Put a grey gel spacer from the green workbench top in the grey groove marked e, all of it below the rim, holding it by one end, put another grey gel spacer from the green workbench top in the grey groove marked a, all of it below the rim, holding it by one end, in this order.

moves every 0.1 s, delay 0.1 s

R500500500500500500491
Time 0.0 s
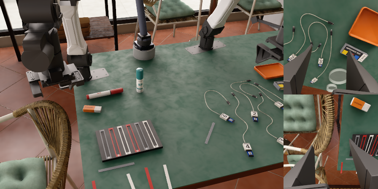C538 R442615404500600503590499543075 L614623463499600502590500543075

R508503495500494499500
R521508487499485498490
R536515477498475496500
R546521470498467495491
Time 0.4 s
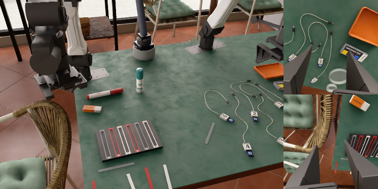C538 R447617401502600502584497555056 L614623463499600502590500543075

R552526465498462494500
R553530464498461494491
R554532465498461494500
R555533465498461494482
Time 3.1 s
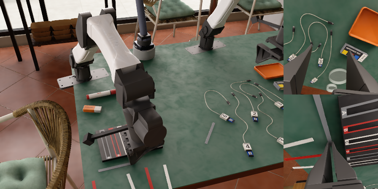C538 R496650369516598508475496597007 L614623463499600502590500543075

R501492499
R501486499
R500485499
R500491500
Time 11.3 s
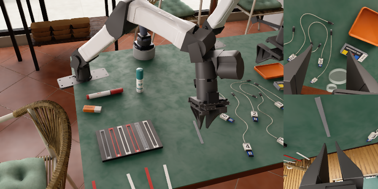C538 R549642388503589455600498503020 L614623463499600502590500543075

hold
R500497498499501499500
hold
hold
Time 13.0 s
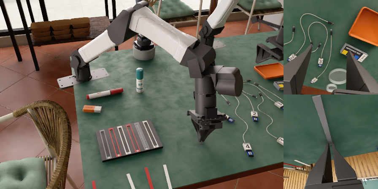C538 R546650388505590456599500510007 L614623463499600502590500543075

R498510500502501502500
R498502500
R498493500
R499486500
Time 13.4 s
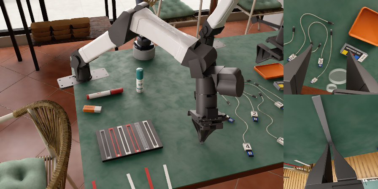C538 R546650388503590457600501510007 L614623463499600502590500543075

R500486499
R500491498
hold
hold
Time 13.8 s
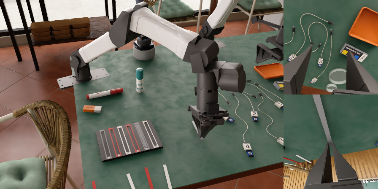C538 R546646388502591458599502510001 L614623463499600502590500543075

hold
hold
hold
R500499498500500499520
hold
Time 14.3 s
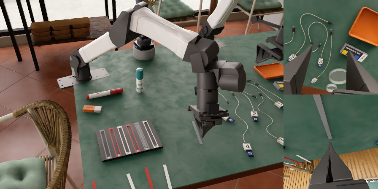C538 R546646388503591458600502510007 L614623463499600502590500543075

hold
hold
R500503500500501500500
R499510500501501500500
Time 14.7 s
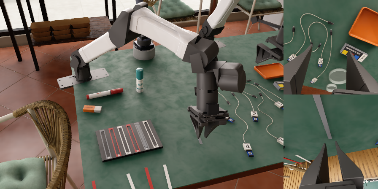C538 R546646388503591458600501510020 L614623463499600502590500543075

R498514498502501500500
R500513500
R500511500
R500511500
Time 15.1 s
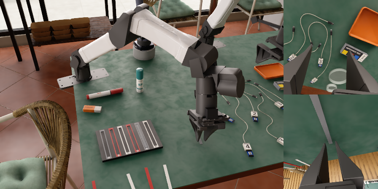C538 R546650387503591459600501509020 L614623463499600502590500543075

R499510500
hold
hold
R499510500501501500480
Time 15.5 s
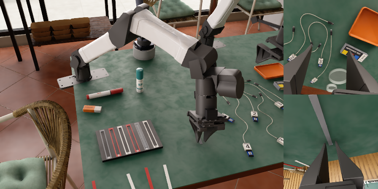C538 R546650387503591459600501509020 L614623463499600502590500543075

hold
hold
R499510501501500501500
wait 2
R498501501
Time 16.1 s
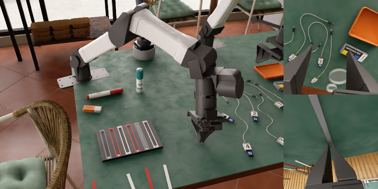C538 R546650387504591458600500509007 L614623463499600502590500543075

R499492501
R499486500
R500483500
R500488499
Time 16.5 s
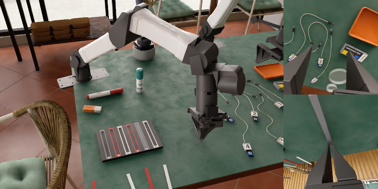C538 R546645388503591459600501509007 L614623463499600502590500543075

hold
hold
hold
R486501496500499499506
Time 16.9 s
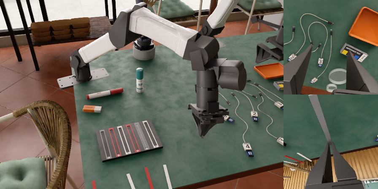C538 R546643388503591459600501509007 L614623463499600502590500543075

R469500493499497498500
R449498491499496498500
R438495487498495497500
R434494487498495496500
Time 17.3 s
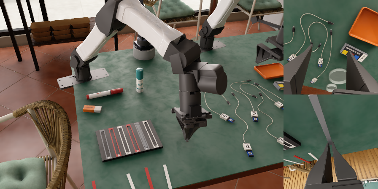C538 R532644384507590458599498513007 L614623463499600502590500543075

R434493488498494495500
R435494488498494495500
R435496488498494496500
R435501488498494496500
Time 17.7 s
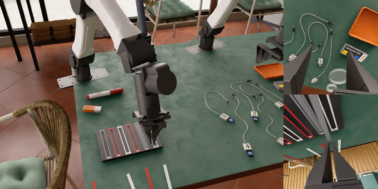C538 R506642378516588455598492520007 L614623463499600502590500543075

R438506489498494496500
R448506491498495497500
R462504493499496498500
R479500496
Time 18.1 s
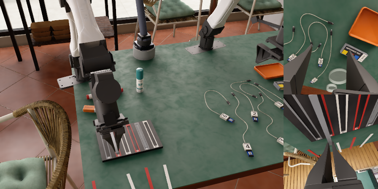C538 R484644374523586455596489527007 L614623463499600502590500543075

hold
R499499500
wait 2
R501503503499499499500
R501506505
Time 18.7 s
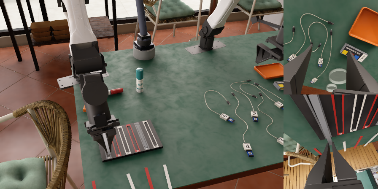C538 R480644373524586455595488528007 L614623463499600502590500543075

R498507506
R496504503
R497502502
R496502501
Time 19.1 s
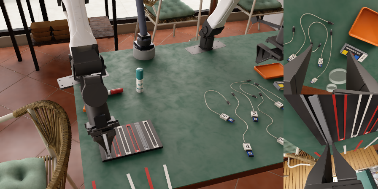C538 R479647375525586455595488529007 L614623463499600502590500543075

hold
R498500501
hold
hold
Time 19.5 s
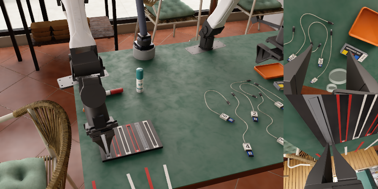C538 R479648375525586455595488529007 L614623463499600502590500543075

R499498500500499500510
R499498500500499500506
hold
hold
hold
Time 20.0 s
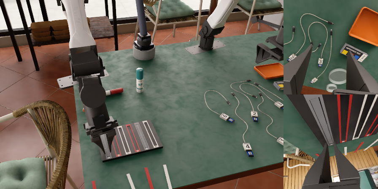C538 R478648375525586455595488529013 L614623463499600502590500543075

hold
R499473503
R498448508500500500500
R495431514
R493435518
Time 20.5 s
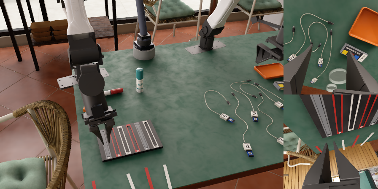C538 R478636378525586456595488530013 L614623463499600502590500543075

R494460516
R498484509
R498499503
R498500501
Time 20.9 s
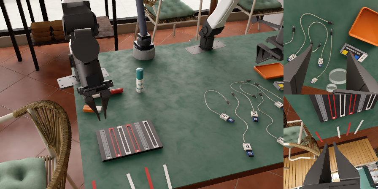C538 R477622382525586455595488530013 L614623463499600502590500543075

hold
hold
hold
hold
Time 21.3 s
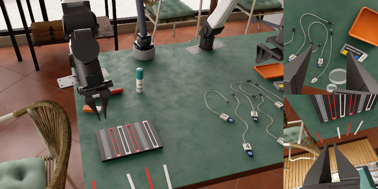C538 R477622382525586455595488529013 L614623463499600502590500543075

hold
hold
hold
hold
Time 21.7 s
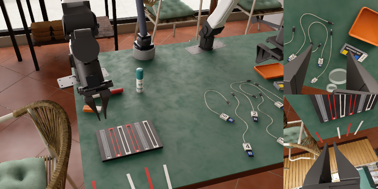C538 R477622382525586455595488529013 L614623463499600502590500543075

done
